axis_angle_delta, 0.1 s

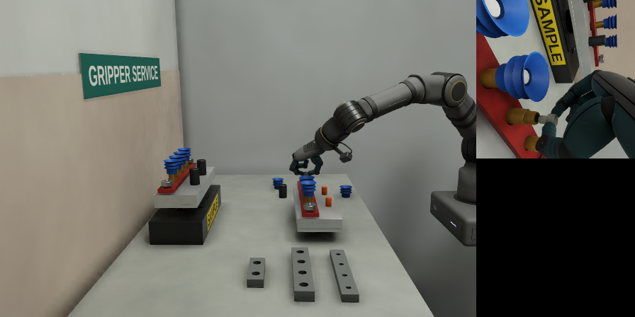R 593 169 121, -2 -52 -85, 100 -5 1, 3, tips 15 26 91, 15 48 92, 5 37 57. Base. Camera 657 1385 413, 9 -98 -20, -100 -9 -3

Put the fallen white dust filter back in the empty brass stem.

position: 0.0 0.0 -0.7; gripper: 0.0; thumb: 0.0 0.3 -0.1; index: 0.1 -0.3 -0.1; middle: 0.0 0.0 0.0
